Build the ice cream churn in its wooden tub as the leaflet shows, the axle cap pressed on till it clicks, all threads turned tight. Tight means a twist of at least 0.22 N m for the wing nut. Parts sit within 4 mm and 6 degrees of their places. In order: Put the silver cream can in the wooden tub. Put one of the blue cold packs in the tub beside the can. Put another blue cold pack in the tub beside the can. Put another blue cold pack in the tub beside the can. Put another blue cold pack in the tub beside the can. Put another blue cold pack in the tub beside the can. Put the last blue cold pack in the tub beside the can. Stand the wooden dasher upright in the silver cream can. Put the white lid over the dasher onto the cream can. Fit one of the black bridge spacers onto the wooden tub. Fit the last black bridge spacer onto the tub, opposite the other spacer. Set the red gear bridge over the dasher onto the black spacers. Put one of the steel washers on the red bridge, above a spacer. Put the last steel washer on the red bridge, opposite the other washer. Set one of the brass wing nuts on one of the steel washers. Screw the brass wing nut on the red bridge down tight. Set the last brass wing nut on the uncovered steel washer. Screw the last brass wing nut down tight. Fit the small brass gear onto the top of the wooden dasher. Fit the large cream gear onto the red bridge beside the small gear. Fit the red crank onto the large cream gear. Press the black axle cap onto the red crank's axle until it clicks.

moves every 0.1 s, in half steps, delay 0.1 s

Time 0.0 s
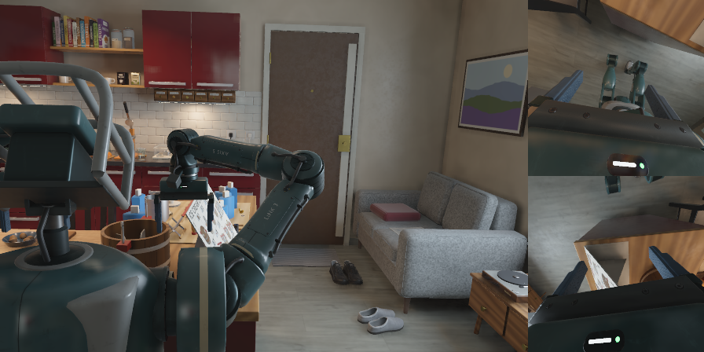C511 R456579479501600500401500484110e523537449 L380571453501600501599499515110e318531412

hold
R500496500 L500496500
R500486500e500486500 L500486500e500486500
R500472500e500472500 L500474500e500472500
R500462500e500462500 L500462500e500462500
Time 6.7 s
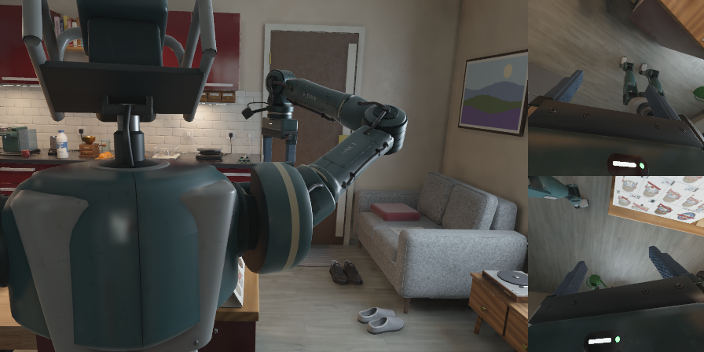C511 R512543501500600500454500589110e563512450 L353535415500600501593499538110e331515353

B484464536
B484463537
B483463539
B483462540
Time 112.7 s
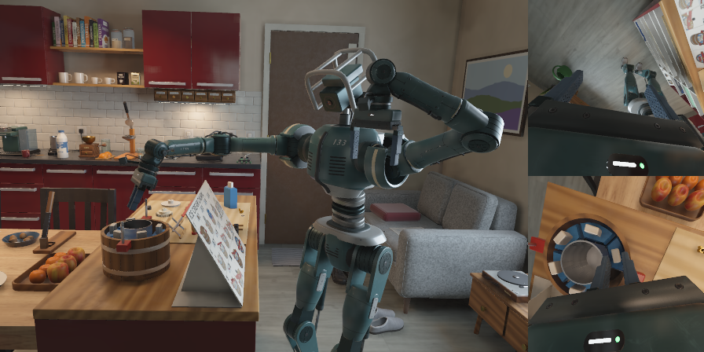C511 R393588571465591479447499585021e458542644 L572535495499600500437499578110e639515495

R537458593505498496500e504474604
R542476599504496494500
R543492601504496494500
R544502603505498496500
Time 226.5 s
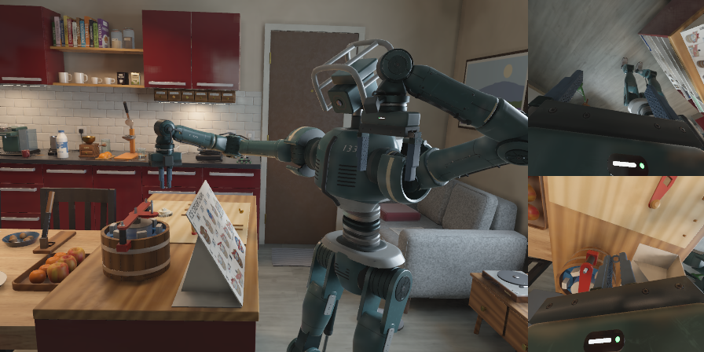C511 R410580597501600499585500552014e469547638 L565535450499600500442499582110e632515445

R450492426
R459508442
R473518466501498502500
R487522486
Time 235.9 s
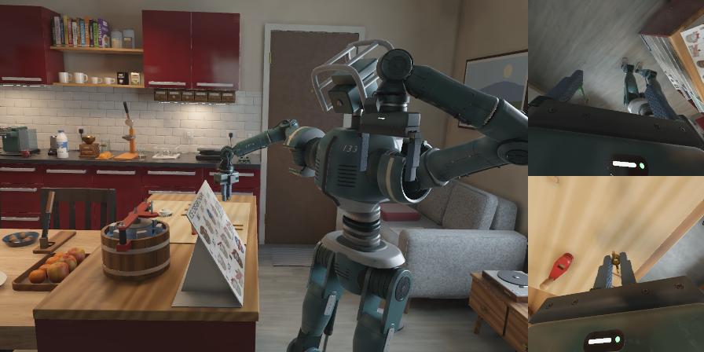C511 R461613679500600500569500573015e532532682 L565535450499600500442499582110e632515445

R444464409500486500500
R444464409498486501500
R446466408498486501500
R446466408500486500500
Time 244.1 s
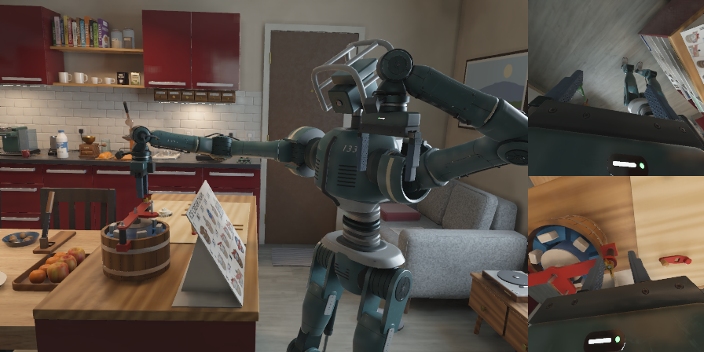C511 R395587590500600500493500600042e463546619 L565535450499600500442499582110e632515445

R509502538500476500500
R522502527500476500500
R530500512500476500500
R532500494500474500500
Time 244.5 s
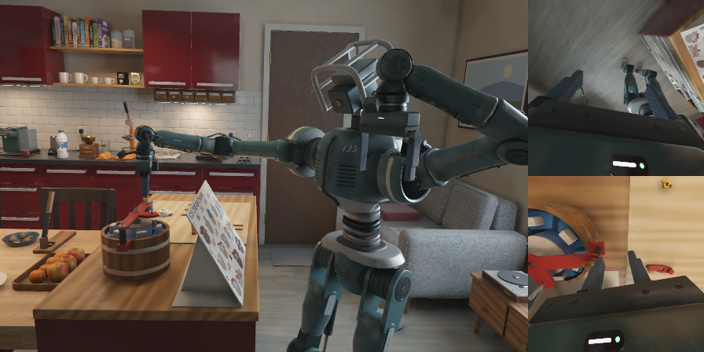C511 R398587595500600500477500597042e464546625 L565535450499600500442499582110e632515445

R527500478500474500500
R515502466499474498500
R504502461499474498500
R491500458499474498500
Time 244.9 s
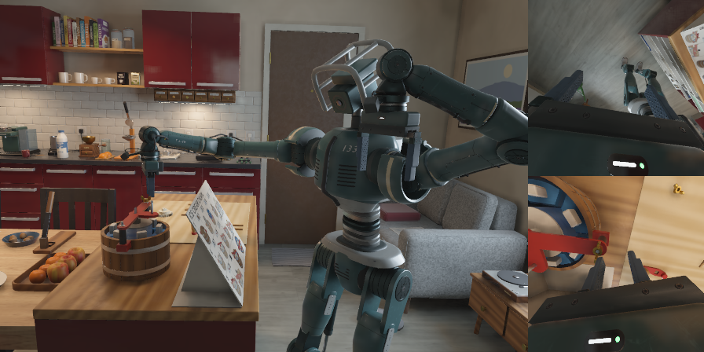C511 R402587591500600500459500591041e465548629 L565535450499600500442499582110e632515445

R476500463500474500500
R463500473500474500500
R456500487500474500500
R459500506501476502500
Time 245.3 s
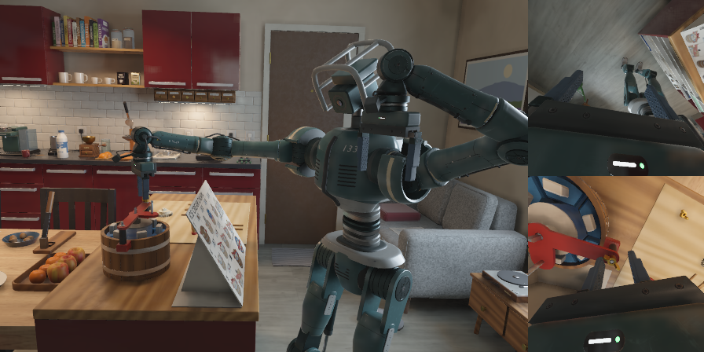C511 R397587585501600500442500581042e463546619 L565535450499600500442499582110e632515445

R466500522501476502500
R480500532501476502500
R491500537501476502500
R507502534500474500500
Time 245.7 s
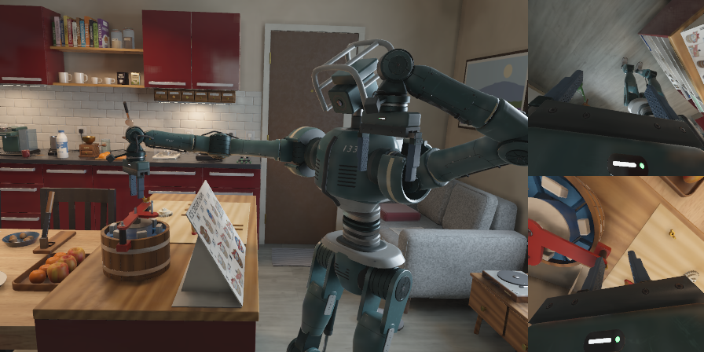C511 R391587590500600500426500567042e462543611 L565535450499600500442499582110e632515445

R522502523500474500500
R531500510502474499500
R534500493500474500500
R531500477500474500500
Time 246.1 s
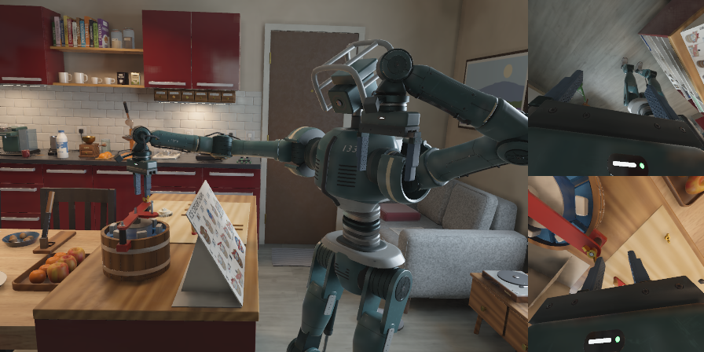C511 R396587592500600500414500551041e464546623 L565535450499600500442499582110e632515445

R524500467499474498500
R511500457499474498500
R495500456499474498500
R479500459500474500500
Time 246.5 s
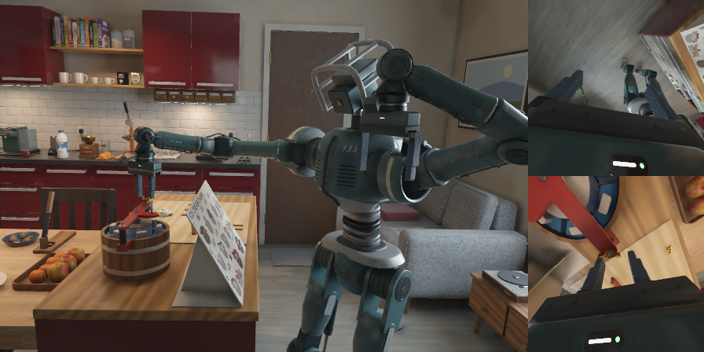C511 R399587585500600500406500533042e463546620 L565535450499600500442499582110e632515445

R472500469500478500500
R480500485500486500500
hold
hold
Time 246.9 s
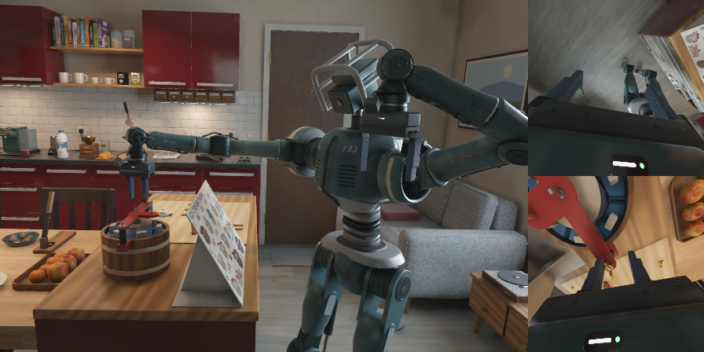C511 R395587580501600500403501522042e462544611 L565535450499600500442499582110e632515445

R498500501
R502502504
R520508515
R538512524
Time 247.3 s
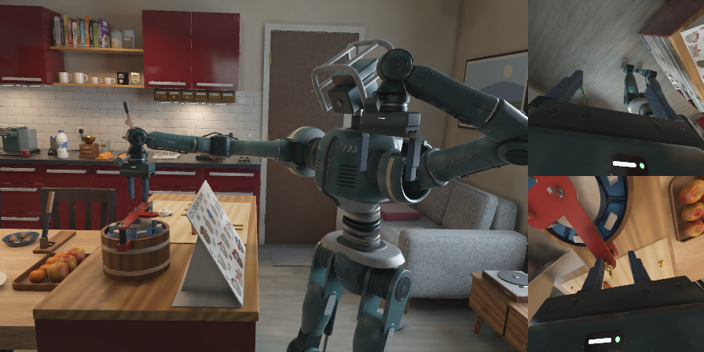C511 R395588581500600500403500523042e462544612 L565535450499600500442499582110e632515445

R530508521
R512502507
hold
R499502498500500500468
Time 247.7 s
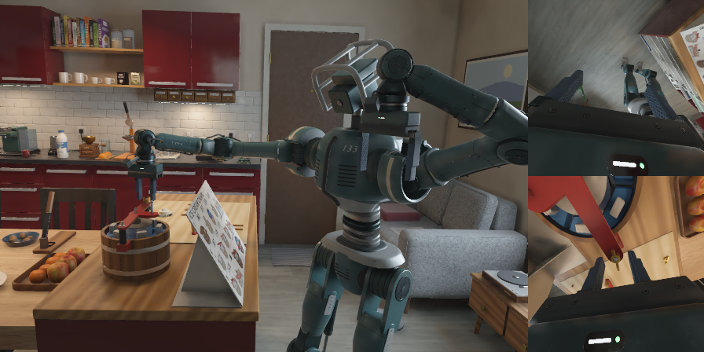C511 R400589584500600500403500523042e464547622 L565535450499600500442499582110e632515445

R500500500
hold
hold
R500500500
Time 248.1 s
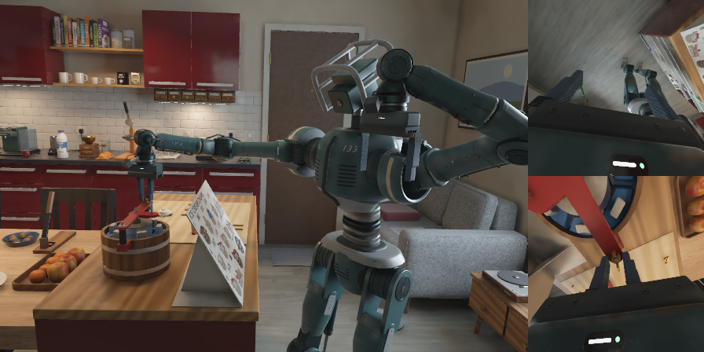C511 R400589584500600500403500523019e464547622 L565535450499600500442499582110e632515445

hold
R500500500500508500500
R500500500500546500500
R500500500500586500500
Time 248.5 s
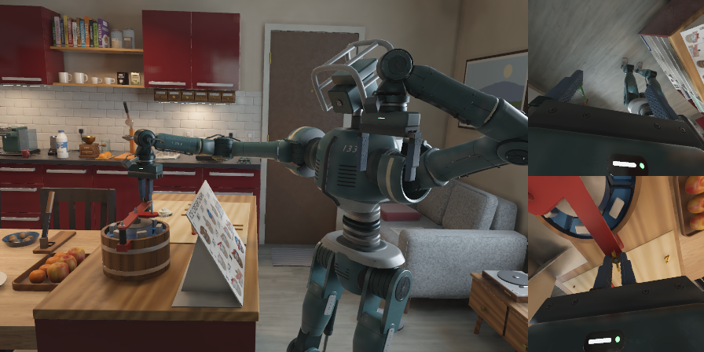C511 R400589584500600500404500529015e464547622 L565535450499600500442499582110e632515445

R500500500500604500500
R500500500498606501500
R500500500498608501500
R500500500500608500500
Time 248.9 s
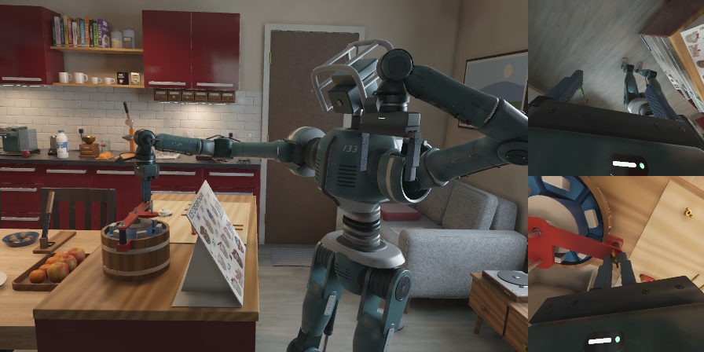C511 R400589584500600500452500588015e464548622 L565535450499600500442499582110e632515445

R500500500500608500500
R500500500498608501500
R498500501498608501500
R499500503500608500500
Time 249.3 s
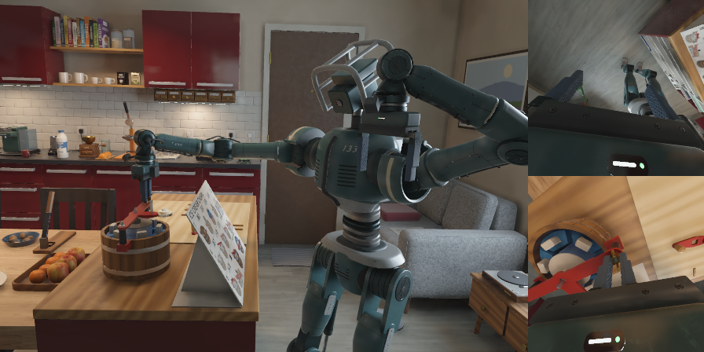C511 R400589584500600500540500592015e463549622 L565535450499600500442499582110e632515445

R501500502500608500500
R501500502500606500500
R501500502500588500500
R501500502500566500500
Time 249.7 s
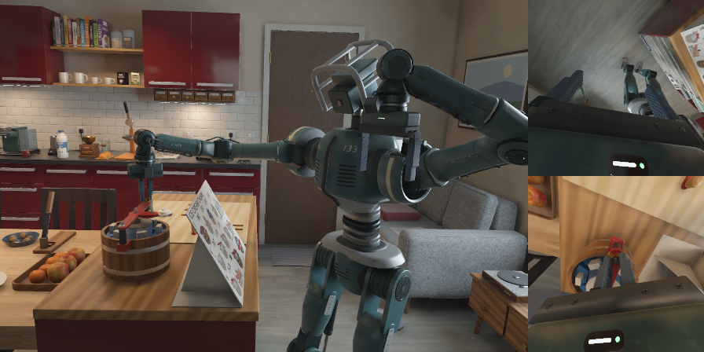C511 R400589584500600501591500541014e463550621 L565535450499600500442499582110e632515445

R500500500500546500500
R501500502500530500500
R501500502500518500500
hold
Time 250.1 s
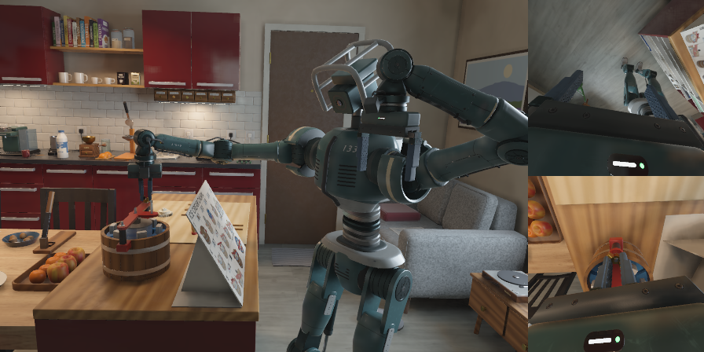C511 R400589584500600501598500519015e463550621 L565535450499600500442499582110e632515445

hold
R501500502500548500500
R501500502498586501500
R501500502498564501500
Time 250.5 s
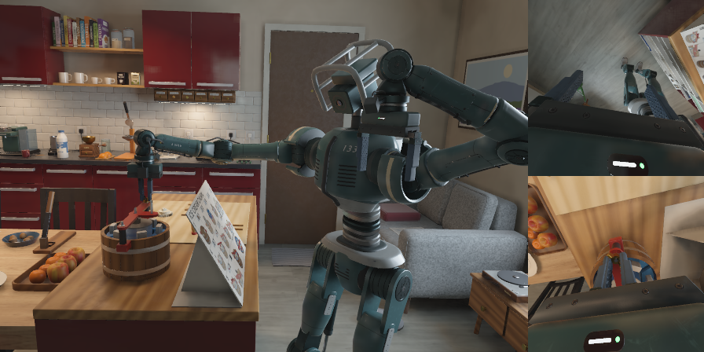C511 R400589584500600501600500497015e463550621 L565535450499600500442499582110e632515445

R501500502499528498500
hold
hold
R501500502500506500510
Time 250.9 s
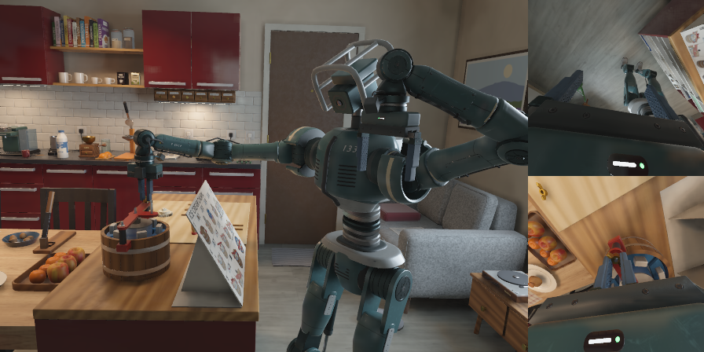C511 R400589584500600501598500480015e463550621 L565535450499600500442499582110e632515445

hold
hold
hold
hold
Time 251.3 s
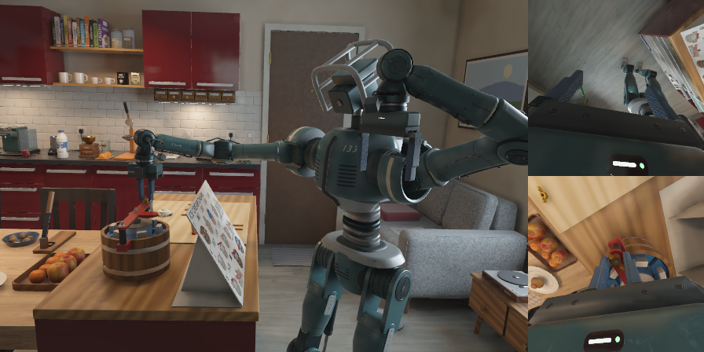C511 R400589585500600501598500478025e463550621 L565535450499600500442499582110e632515445

hold
R499480498
R499456498
R500430500
R500416500
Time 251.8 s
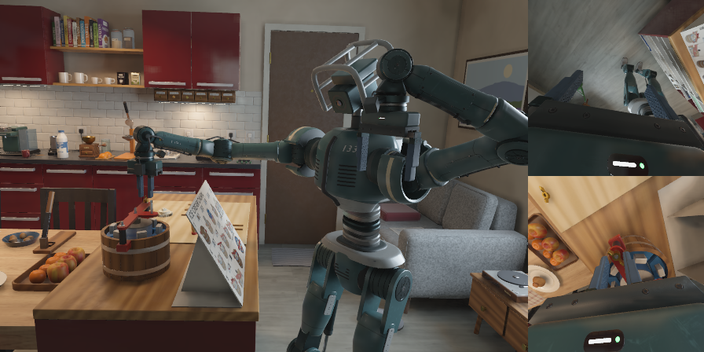C511 R400585584500600501597500477025e463548620 L565535450499600500442499582110e632515445

R500418500
R500432500
R500454500
R500474500
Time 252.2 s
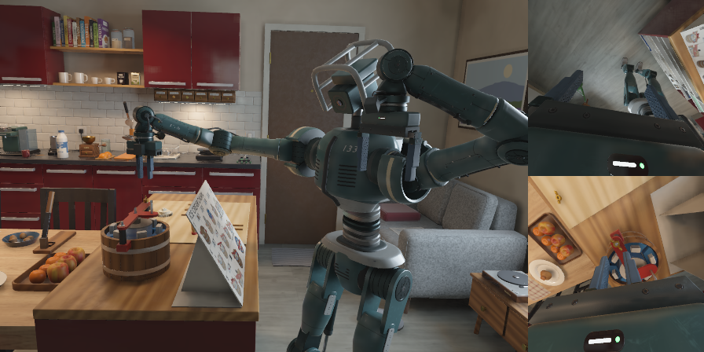C511 R400567584500600500597500478025e463538615 L565535450499600500442499582110e632515445

R498488501
hold
hold
hold
